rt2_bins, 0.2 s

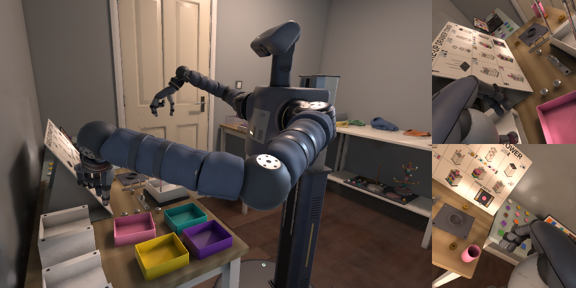R 420 -430 268, 0 0 -100, 99 17 0, 59, tips 15 10 124, 24 84 125, 6 84 125, -10 40 66, -21 39 60. L 622 155 143, 4 -14 -99, -29 95 -14, 31, tips 14 -24 124, 24 -70 125, 7 -70 125, -10 -41 66, -21 -39 59. Base. Camera 517 762 437, -29 -92 -26, -96 29 3

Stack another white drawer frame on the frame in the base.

0 128 128 128 128 128 128 97 128 128 128 128 128 128 128 128 128 128 128 128 128 128 128 150 148 117 128 128 127 173 128 128 128 128 128 128 128 128 128 128 128 128 128 128 128 128 128 128
